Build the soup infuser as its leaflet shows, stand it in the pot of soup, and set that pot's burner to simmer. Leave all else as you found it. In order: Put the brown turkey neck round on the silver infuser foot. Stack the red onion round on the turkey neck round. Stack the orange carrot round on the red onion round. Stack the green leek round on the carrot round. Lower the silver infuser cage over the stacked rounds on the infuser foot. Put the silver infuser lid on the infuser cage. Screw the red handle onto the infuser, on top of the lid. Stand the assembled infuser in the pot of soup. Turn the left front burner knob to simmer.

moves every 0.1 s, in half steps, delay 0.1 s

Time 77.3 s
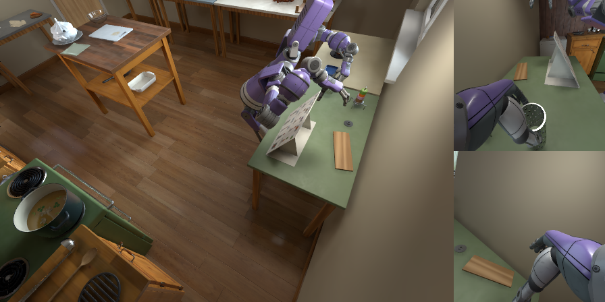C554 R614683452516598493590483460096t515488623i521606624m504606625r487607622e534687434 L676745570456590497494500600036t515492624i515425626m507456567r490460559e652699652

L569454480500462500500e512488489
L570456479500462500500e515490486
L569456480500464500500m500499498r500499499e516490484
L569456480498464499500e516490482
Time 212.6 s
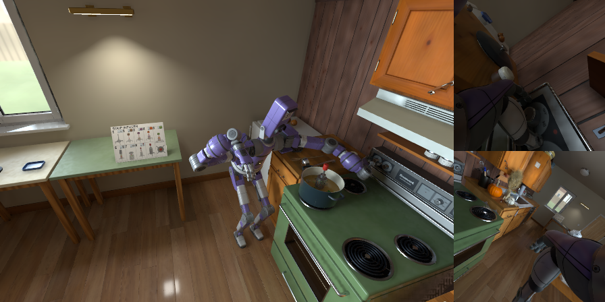C532 R530684482507599484542483411096t515488623i521606624m504606625r487607622e460690516 L777725576597500525525490404070t515496624i524411625m506410625r490460566e691702590

hold
L495500498
L482500495
L470500492
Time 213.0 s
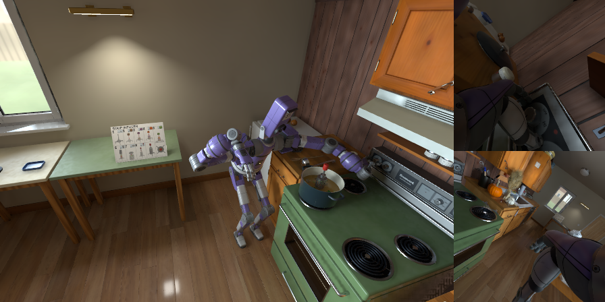C532 R530684482507599484542483411096t515488623i521606624m504606625r487607622e460690516 L775725576597500525525490404071t515496624i524411625m506410625r490460566e691702591

L457500487
L451500485
L457500489e501486511
L466500489500500500500e501472497
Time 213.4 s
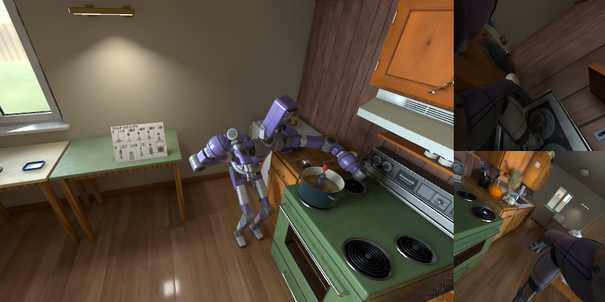C532 R530684482507599484542483411096t515488623i521606624m504606625r487607622e460690516 L765725573597500524524490404071t515496624i524411625m506410625r490460566e691700594

L469500490e500456487
L471500489e499452478
L475498494e499462483
Le498480492
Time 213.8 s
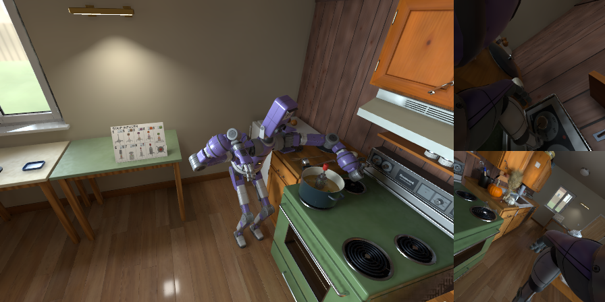C532 R530684482507599484542483411096t515488623i521606624m504606625r487607622e459690516 L759725571597500524524490403071t515496624i524411625m506410625r490460566e691691591

L496500502
hold
hold
hold
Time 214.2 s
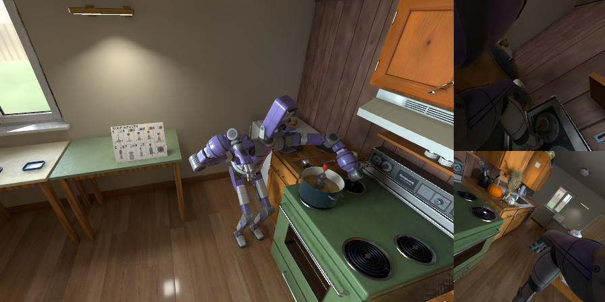C532 R530684482507599484542483411096t515488623i521606624m504606625r487607622e460690516 L758725571597500525524490404071t515496624i524411625m506410625r490460566e691691591

hold
hold
hold
hold
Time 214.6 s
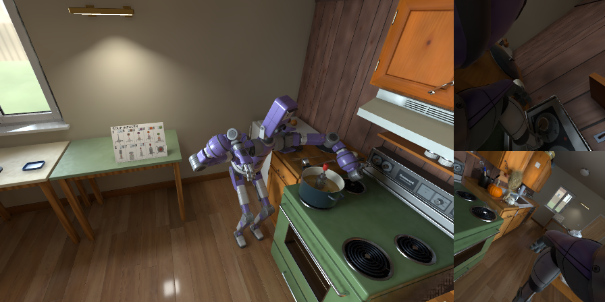C532 R530684482507599484542483411096t515488623i521606624m504606625r487607622e460690516 L758725571597500525524490404071t515496624i524411625m506410625r490460566e691691591

hold
hold
hold
hold
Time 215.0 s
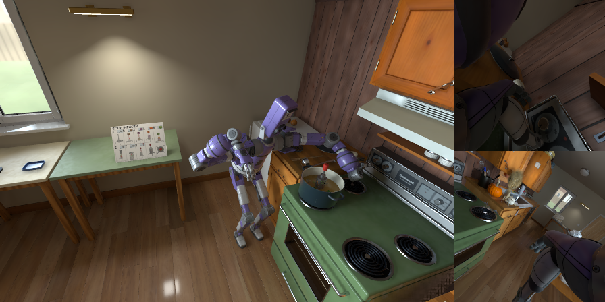C532 R530684482507599484542483411096t515488623i521606624m504606625r487607622e460690516 L758725571597500525524490404071t515496624i524411625m506410625r490460566e691691591

hold
hold
hold
hold
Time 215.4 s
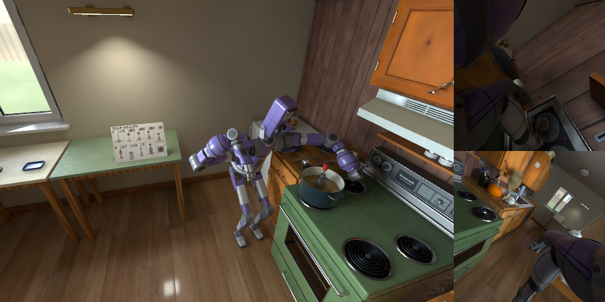C532 R530684482507599484542483411096t515488623i521606624m504606625r487607622e460690516 L758725571597500525524490404071t515496624i524411625m506410625r490460566e691691591

hold
hold
hold
hold
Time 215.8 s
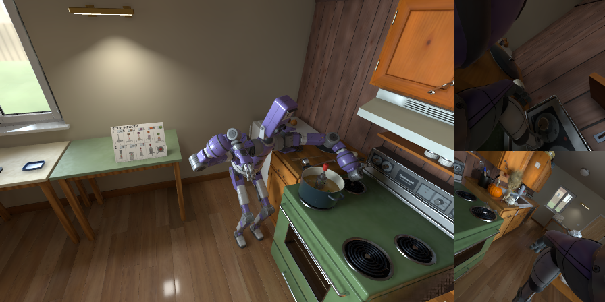C532 R530684482507599484542483411096t515488623i521606624m504606625r487607622e460690516 L758725571597500525524490404071t515496624i524411625m506410625r490460566e691691591

hold
hold
hold
hold
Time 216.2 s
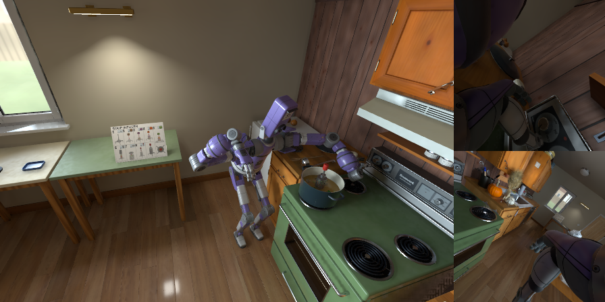C532 R530684482507599484542483411096t515488623i521606624m504606625r487607622e460690516 L758725571597500525524490404071t515496624i524411625m506410625r490460566e691691591

hold
hold
hold
hold
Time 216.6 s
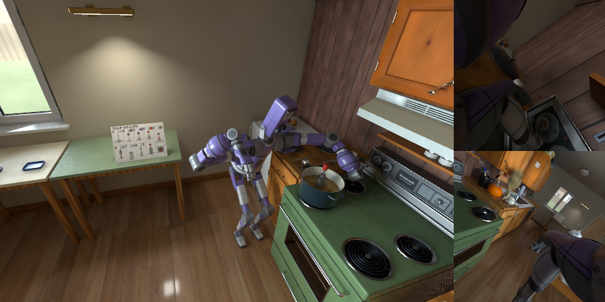C532 R530684482507599484542483411096t515488623i521606624m504606625r487607622e460690516 L758725571597500525524490404071t515496624i524411625m506410625r490460566e691691591

hold
hold
hold
hold
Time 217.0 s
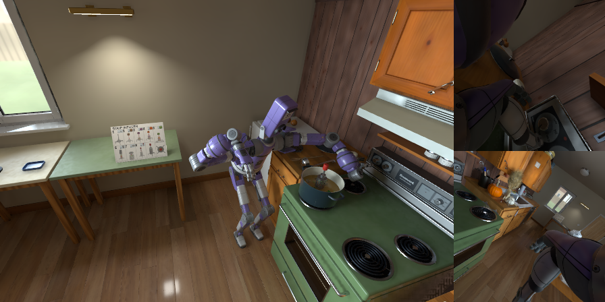C532 R530684482507599484542483411096t515488623i521606624m504606625r487607622e460690516 L758725571597500525524490404071t515496624i524411625m506410625r490460566e691691591

done
